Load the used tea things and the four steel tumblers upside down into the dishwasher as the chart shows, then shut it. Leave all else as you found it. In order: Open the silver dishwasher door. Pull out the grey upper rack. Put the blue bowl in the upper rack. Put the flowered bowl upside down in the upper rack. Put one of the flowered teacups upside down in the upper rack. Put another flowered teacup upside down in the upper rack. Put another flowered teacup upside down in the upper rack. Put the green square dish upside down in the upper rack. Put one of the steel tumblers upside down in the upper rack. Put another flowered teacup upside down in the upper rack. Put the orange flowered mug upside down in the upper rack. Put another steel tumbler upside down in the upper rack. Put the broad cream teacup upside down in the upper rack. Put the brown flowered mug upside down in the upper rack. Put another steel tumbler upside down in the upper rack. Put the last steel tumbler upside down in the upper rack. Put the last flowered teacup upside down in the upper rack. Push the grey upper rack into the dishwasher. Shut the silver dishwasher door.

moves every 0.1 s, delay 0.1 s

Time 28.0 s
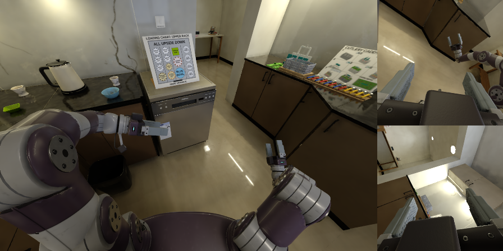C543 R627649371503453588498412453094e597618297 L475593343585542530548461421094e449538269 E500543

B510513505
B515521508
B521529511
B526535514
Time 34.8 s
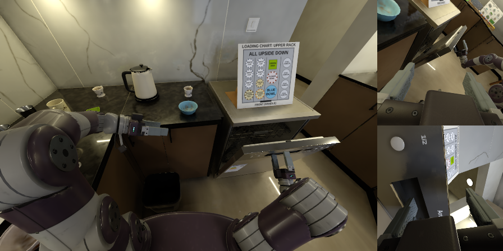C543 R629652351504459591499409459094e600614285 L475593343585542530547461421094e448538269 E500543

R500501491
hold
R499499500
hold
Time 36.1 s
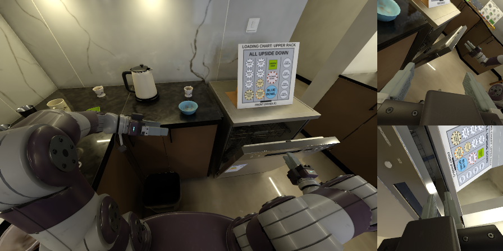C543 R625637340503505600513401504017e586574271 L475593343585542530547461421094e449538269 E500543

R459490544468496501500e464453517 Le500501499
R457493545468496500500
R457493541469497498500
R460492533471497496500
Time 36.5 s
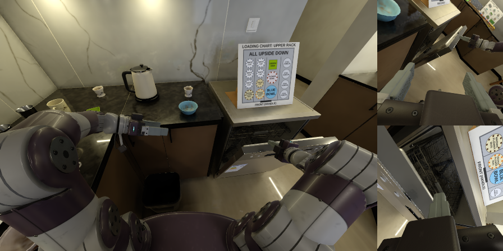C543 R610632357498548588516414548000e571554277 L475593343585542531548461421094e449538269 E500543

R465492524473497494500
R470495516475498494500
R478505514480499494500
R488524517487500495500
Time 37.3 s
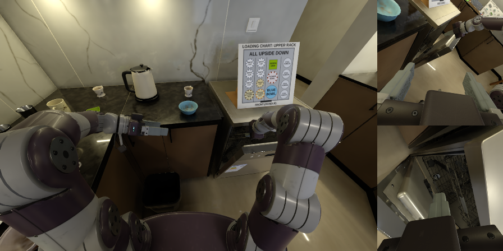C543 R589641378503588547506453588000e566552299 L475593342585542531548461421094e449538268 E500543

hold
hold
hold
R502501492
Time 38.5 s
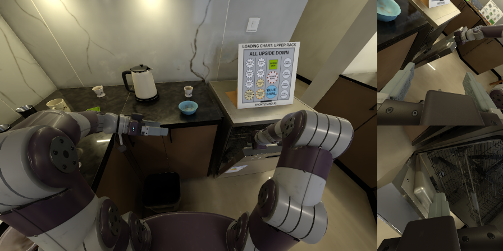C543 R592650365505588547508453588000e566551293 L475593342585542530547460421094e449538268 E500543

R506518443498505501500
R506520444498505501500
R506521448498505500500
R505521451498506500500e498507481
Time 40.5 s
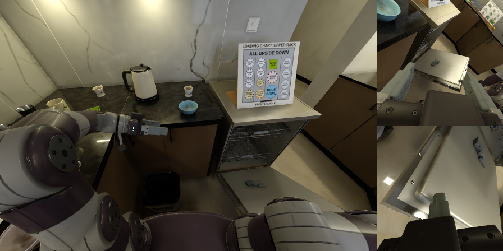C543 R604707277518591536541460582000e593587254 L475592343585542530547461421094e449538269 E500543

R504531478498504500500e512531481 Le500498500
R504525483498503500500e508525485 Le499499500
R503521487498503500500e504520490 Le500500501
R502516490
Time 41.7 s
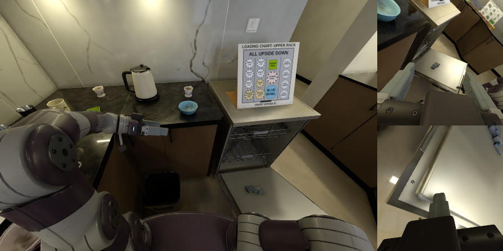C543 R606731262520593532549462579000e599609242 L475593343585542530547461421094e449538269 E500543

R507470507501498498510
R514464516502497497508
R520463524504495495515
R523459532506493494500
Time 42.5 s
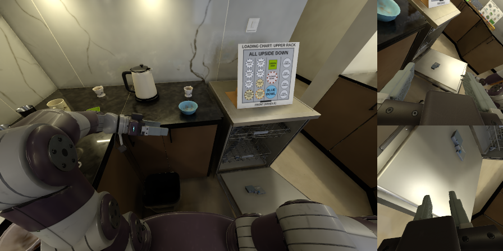C543 R619703280527586543535450579034e597585255 L475593343585542531548461421094e449538269 E500543

R515453547509492494508
R512453548509492495500
R509453549509493496500
R505453549509493496500
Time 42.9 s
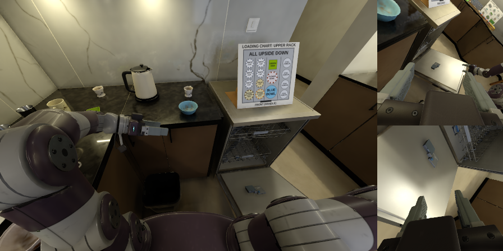C543 R626684299528579554521440577055e592571264 L475593343585542531548461421094e449538269 E500543

R502453550510493496500
R499454550510492497500
R496455551509492497500
R493455550509493497500
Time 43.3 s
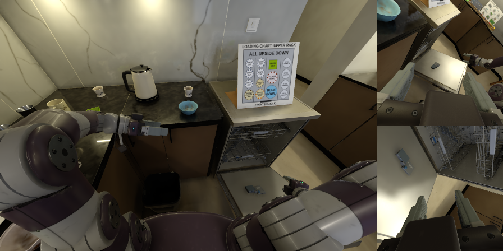C543 R627665320526570566511430570055e585562271 L475593343585542531548461421094e449538269 E500543

R490454550510493498500
R488457546509493499500
R488463540508494499500
R491477524505496499500
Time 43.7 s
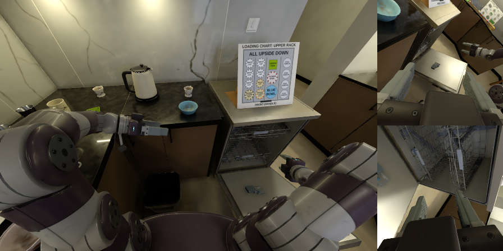C543 R624649338523562575503423563055e577555275 L475593343585542531548461421094e449538269 E500543

R496490509503498500500
hold
R500499500
hold
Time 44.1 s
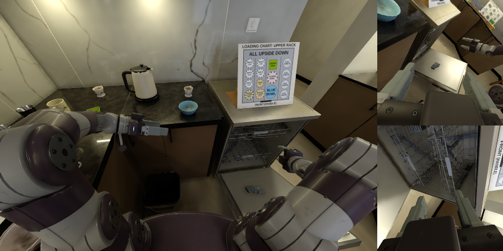C543 R621641346519557579500419559055e575553276 L475593343585542530547461421094e449538269 E500543

hold
hold
R499500500
hold
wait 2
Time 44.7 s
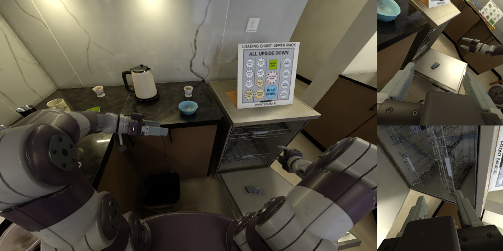C543 R621641347519557580500419558055e575554276 L475593343585542530547461421094e449538269 E500543

B502497503
B509487510
B519474520
B528464528
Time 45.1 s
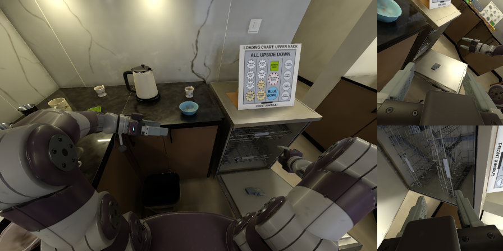C543 R621640347520557580499419558055e576554276 L475593343586542531547461421094e449538270 E500543

B532458533
B531459533
B526465529
B518476520
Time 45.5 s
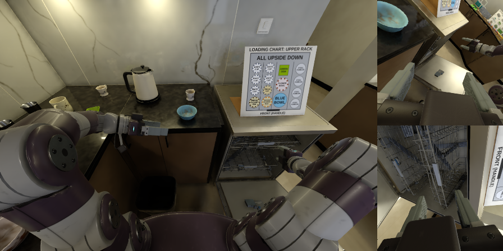C543 R620642346519557580500419559055e573554274 L474593342585542530548461421094e446538268 E500543

B509489509
hold
hold
hold
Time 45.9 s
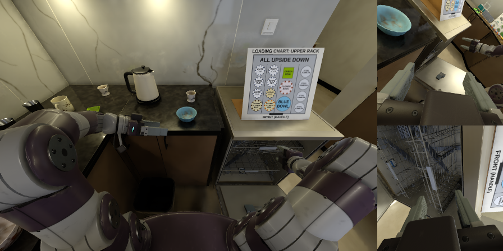C543 R620641346519557580500419558055e574553276 L474593342585542530548461421094e448538268 E500543

hold
hold
hold
hold
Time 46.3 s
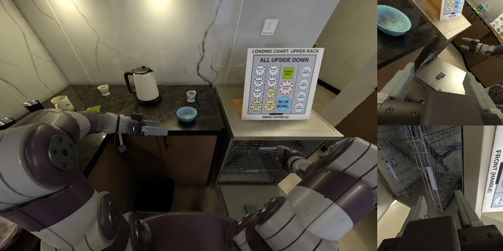C543 R621641346519557580500419558055e575554276 L475593343585542530547461421094e448538269 E500543

R499494488
R499494482
R505511500
R512533527
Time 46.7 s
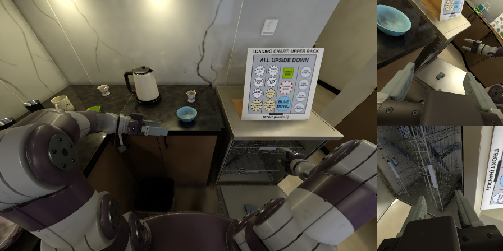C543 R621640343520557580500419558055e574552274 L475593343585542530547461421094e449538269 E500543

R514545542
R511546544
R508543543500501499500
R506541543
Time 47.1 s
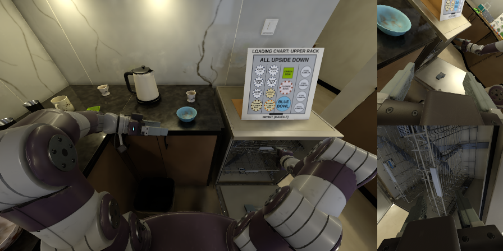C543 R626659360518558580500419559055e585566287 L475593343585542531548461421094e448538269 E500543

R506535541
R506529536
R504516522
hold
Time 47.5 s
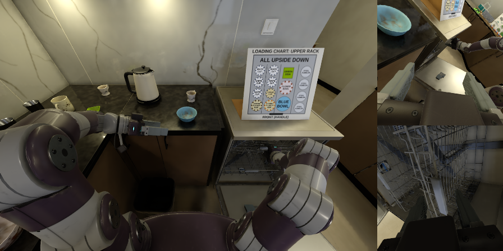C543 R629673376519558579500419559055e590582300 L475593342585542531548461421094e448538269 E500543

hold
hold
R503508508
R506515516
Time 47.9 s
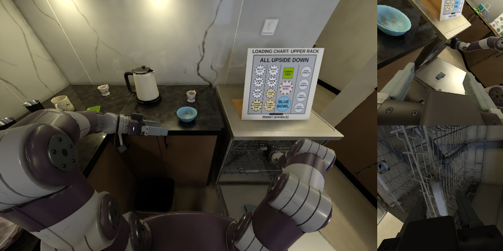C543 R629673377520557580500419559055e590583302 L475593342585542530548461421094e449538269 E500543

R506516517500501500500
R504510514
R502507511
R502504508
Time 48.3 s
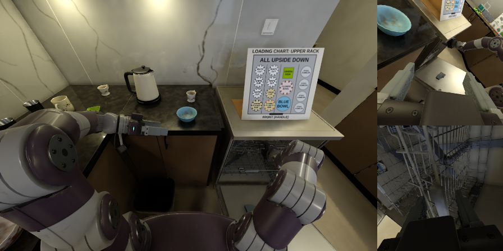C543 R631680384520558579500419559055e592591306 L475593342585542530548461421094e449538269 E500543

R501502504
hold
hold
R499499499500500500460
R499499499500500500460
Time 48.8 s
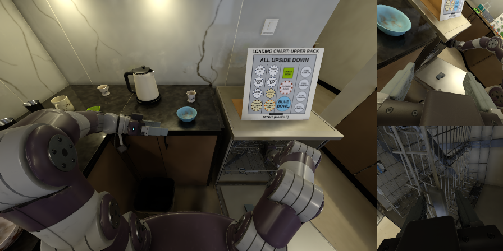C543 R632681386520557579500419559055e592593308 L475593342585542530548461421094e449538269 E500543

R500499499500500500460
R500498500501500500474
R500498499
R500498494
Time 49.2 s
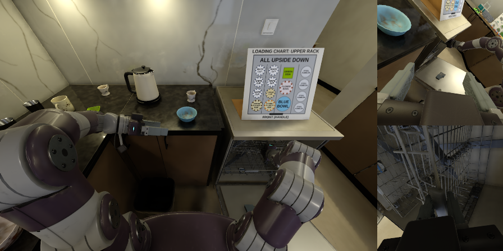C543 R632681386520557579500419559026e593593308 L475593342585542530547461421094e449538269 E500543

R500498489
R499498482
R499498478
R499498473
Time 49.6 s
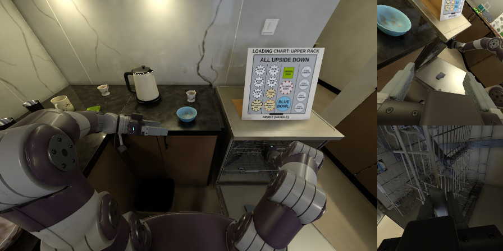C543 R631681381520557580499419558026e593592305 L475593342585542530547461421094e448538268 E500543

R499498467
R499498459
R499498452
R498498449
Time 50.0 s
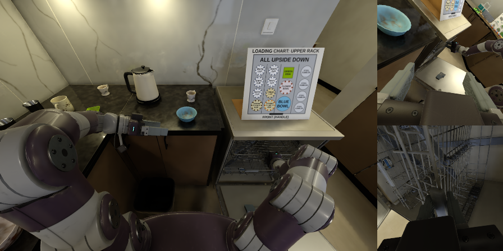C543 R631681367520557580499419558026e594588298 L474593342585542530547461421094e448538268 E500543

R498498448
R498498449
R498498449
R498498449
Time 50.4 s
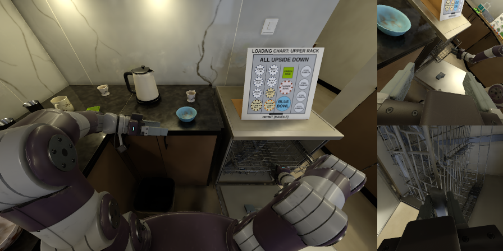C543 R631681346520557580499419558026e597584286 L474593342585542530547461421094e448538268 E500543

R497498449
R497498449
R497498449
R497498448
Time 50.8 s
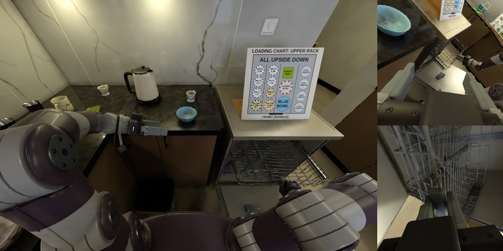C543 R631681325520557580499419558026e600582272 L474593342585542530547461421094e448538269 E500543

R497498452
R497498469
hold
R497498499
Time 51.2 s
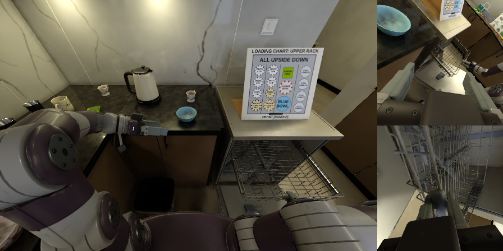C543 R631681307520557579499419559026e602581259 L474593343585542530547461421094e448538269 E500543

hold
R497498496
R497498479
R496498460
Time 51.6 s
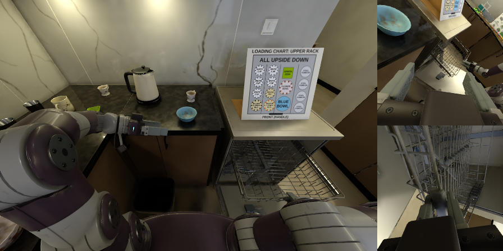C543 R632681306520558579499419559026e602581259 L474593343585542530548461421094e448538269 E500543

R496498454
R496498461
R497498470
R497498476
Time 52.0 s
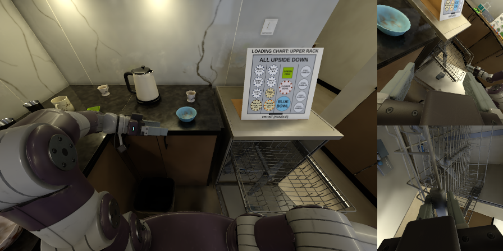C543 R631681291520558579499419559026e602581246 L474593343585542530547461421094e448538269 E500543

R497498481
R496498484
R496498487
R496498489
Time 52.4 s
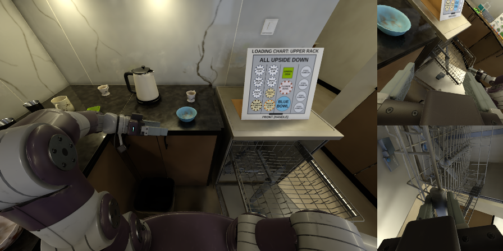C543 R631681281520558579499419559026e601582240 L474593343585542530547461421094e448538269 E500543

R496498491
R496498493
R496498494
R496497494
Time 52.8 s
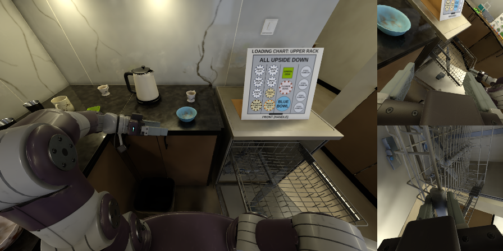C543 R631681277520558579499419559026e601582238 L474593343585542530548461421094e448538269 E500543

R496497494
R496497495
hold
R496497498501501501530
